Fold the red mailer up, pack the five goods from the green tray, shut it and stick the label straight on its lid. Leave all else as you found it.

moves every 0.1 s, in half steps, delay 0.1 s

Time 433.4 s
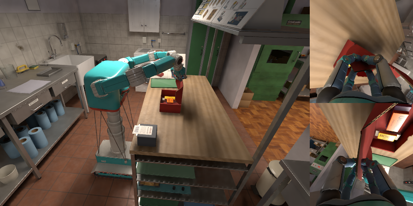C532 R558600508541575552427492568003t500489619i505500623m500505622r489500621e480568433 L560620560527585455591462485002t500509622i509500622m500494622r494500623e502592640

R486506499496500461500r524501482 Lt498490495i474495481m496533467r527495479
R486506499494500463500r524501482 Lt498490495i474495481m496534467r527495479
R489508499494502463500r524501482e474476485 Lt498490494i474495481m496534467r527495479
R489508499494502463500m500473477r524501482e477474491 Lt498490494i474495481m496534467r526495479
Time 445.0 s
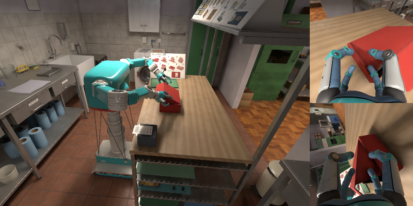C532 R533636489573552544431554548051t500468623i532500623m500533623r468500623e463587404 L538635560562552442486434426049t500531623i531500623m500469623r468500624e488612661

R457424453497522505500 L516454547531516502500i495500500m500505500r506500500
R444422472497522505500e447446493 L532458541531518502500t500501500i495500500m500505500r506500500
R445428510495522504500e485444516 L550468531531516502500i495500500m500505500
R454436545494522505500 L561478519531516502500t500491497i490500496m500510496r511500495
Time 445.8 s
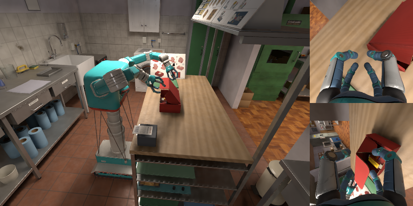C532 R519610495579559517446553565068t500459623i541500623m500541623r459500623e464564416 L557625571548577458467471410034t500527623i521500622m500480623r480500623e494595654

R502498604495522504500 L560500469533516501500t500497500i499500500m500501500r501500500
R504508602495522504500 L558504466531516502500t500492496i487500494m500513494r513500494
R505514601497522505500 L551510461531518502500t500498500i501500500m500499500r499500500
R504516597497520505500 L544518456530518501500i503500501m500497501r497500501
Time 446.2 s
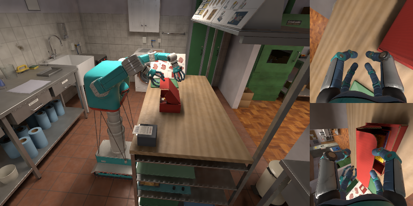C532 R521610517578562501456554572068t500459623i541500623m500541623r459500623e479556447 L570626564541587472456492411028t500522622i519500622m500481622r481500622e505593636

R501510562497512503500 L532526451527520503500
R500502521 L519532449525522508500i503500501
L508538445523524509500
L501540446522524510500
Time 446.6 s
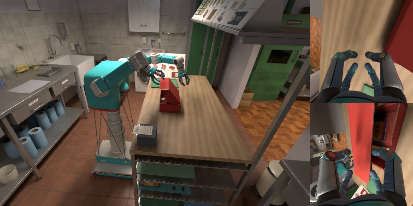C532 R522613531576564492462554575068t500459623i541500623m500541623r459500623e483557466 L578633554534593485442508419029t500521623i521500623m500479623r479500623e511593615

R497498503 L499542450523524512500
L502540451523524509500
L501524467514516504500
L499506490
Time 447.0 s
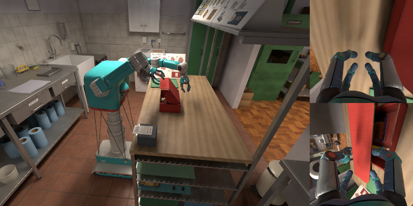C532 R522613531576564492462554575068t500459623i541500623m500541623r459500623e483557466 L578643542524597496426516434030t500521623i521500623m500478623r478500623e511596592

L498496504500500500500
hold
hold
hold
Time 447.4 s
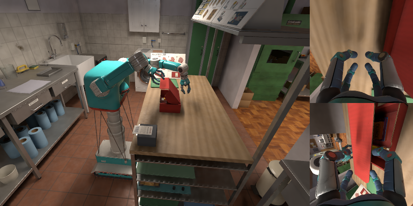C532 R522613531576564493462554575068t500459623i541500623m500541623r459500623e483557466 L578644541524597497425516436030t500521623i522500623m500478623r478500623e510597590

R496484501 L498538501
R493472501 L494578500
R502470499 L483572502
R513476500 L474542504
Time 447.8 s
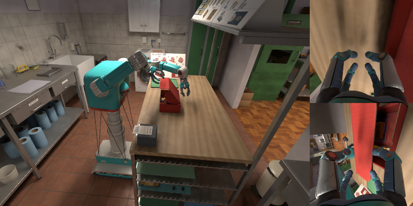C532 R521610531576564493462554575068t500459623i541500623m500541623r459500623e482556465 L578653541524597497425516436030t500521623i522500623m500478623r478500623e511601591

R520490499e499498496 L481518503
R521508497 L492504499
R510530499500500497500
R493548501500500494500 Lt500501500
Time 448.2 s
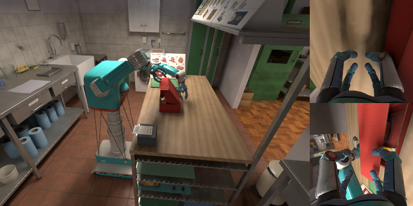C532 R526609530576564493462554575068t500459623i541500623m500541623r459500623e482556464 L575659542524597497425516436029t500521623i522500623m500478623r478500623e512604596

R486550502499500493500
R487544500499500493500
R494536500499500490500
R500530500498500486500
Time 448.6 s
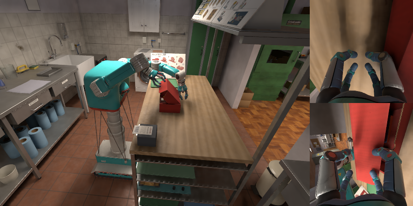C532 R524619531579561493464556575068t500459623i541500623m500540623r459500623e485560467 L575659542523597497425516436030t500521623i522500623m500478623r478500623e512604595

R504526499500500487500m500502501
R509522498499500490500
R511522498498500489500
R513522500497502487500m500502501
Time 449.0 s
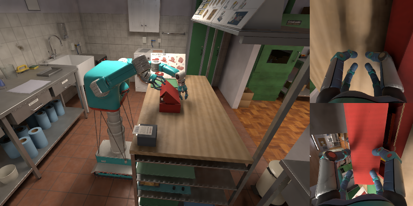C532 R525625530584553493469559574068t500459623i541500623m500540623r459500623e487563470 L575659542523597497425516436030t500522623i522500623m500478623r478500623e512604595

R521528497498502489500 Lt500501500
R526534496498500491500m500503501
R516538497499500493500
R493532501
